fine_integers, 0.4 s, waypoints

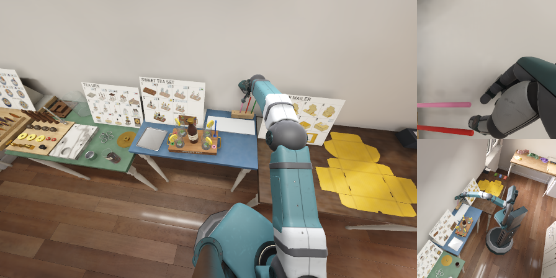R 661 549 207, 47 -9 -88, 27 96 5, 12, tips 15 27 125, 15 66 126, 6 43 74. Base. Head 44 57. Camera -10 222 792, 38 38 -84, 70 -71 0
66076,54918,20718,3806,26119,-266,1244,1514,2732,12464,1542,6605,12555,647,4346,7381,0,0,0,7753,10032

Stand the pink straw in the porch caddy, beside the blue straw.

65280,55422,18198,3688,26117,-219,1220,1529,2768,12459,1534,6600,12551,643,4351,7397,4,1,-1,7746,10032
